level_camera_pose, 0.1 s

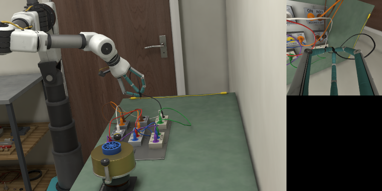R -74 508 1598, 39 82 42, 47 -57 67, 11, tips 0 -15 200, 9 4 198, -10 4 199. Base. Camera 664, -3 31 95, 99 11 0
R482627649539582542547443567011t500500500i500500500m500500500 B500500500

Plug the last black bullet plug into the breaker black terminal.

R479640647544575549543434562000i490499497m510499497
